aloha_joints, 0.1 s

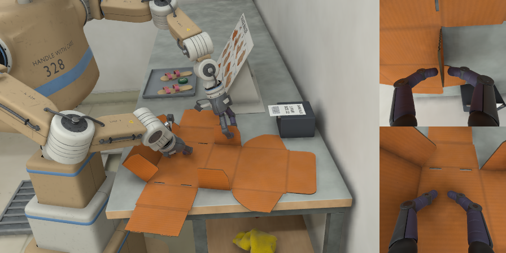R joints 62 14 -89 73 -39 4 139, 393 51 17, -1 71 -70, 100 1 0, 19, tips 0 -19 146, 0 17 146. L joints 89 5 -117 59 -51 -3 58, 555 134 40, 34 -6 -94, 1 100 -6, 17, tips 0 17 130, 0 -16 130. Torso joints 517. Base. Camera 761 -977 726, -26 83 -49, 96 25 -8
[1.548, 0.088, -2.042, 1.022, -0.894, -0.056, 1.006, 0.14, 0.000, 0.017, 0.130, 0.000, -0.016, 0.130, 1.085, 0.239, -1.546, 1.280, -0.689, 0.070, 2.420, 0.15, 0.000, -0.019, 0.146, 0.000, 0.017, 0.146, 0.517, 0.000, 0.000, 0.000]

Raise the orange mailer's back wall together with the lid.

[1.547, 0.084, -2.043, 1.013, -0.895, -0.052, 1.004, 0.14, 0.000, 0.017, 0.130, 0.000, -0.017, 0.130, 1.076, 0.236, -1.562, 1.269, -0.687, 0.052, 2.405, 0.17, 0.000, -0.021, 0.147, 0.000, 0.017, 0.146, 0.516, 0.000, 0.000, 0.000]
